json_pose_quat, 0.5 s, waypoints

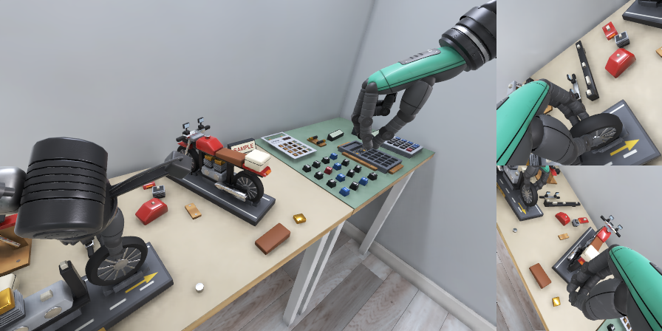R 467 -301 287, 0 0 -100, 58 82 0, 0, tips 16 43 124, 24 53 126, 6 50 125, -10 42 60, -21 40 55. L 481 111 114, 1 1 -100, -88 -47 -1, 15, tips 16 -31 124, 24 -61 125, 7 -61 125, -10 -43 56, -22 -42 51. Base. Camera 217 -24 424, 81 -24 -54, -24 -97 7
{"right": {"position": [0.467, -0.301, 0.287], "rotation": [0.001, -0.302, -0.953, 0.001], "gripper": 0.000, "thumb": [0.016, 0.043, 0.124], "index": [0.024, 0.053, 0.126], "middle": [0.006, 0.050, 0.125], "ring": [-0.010, 0.042, 0.060], "little": [-0.021, 0.040, 0.055]}, "left": {"position": [0.481, 0.111, 0.114], "rotation": [0.007, -0.859, 0.513, -0.003], "gripper": 0.015, "thumb": [0.016, -0.031, 0.124], "index": [0.024, -0.061, 0.125], "middle": [0.007, -0.061, 0.125], "ring": [-0.010, -0.043, 0.056], "little": [-0.022, -0.042, 0.051]}, "base": [0.000, 0.000, 0.000]}

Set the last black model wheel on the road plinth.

{"right": {"position": [0.467, -0.301, 0.286], "thumb": [0.016, 0.046, 0.123], "index": [0.024, 0.052, 0.125], "middle": [0.006, 0.049, 0.125], "little": [-0.021, 0.040, 0.054]}, "left": {"position": [0.480, 0.111, 0.104], "gripper": 0.000, "thumb": [0.019, -0.064, 0.109], "index": [0.021, -0.044, 0.118], "middle": [0.005, -0.045, 0.117], "little": [-0.021, -0.042, 0.051]}}
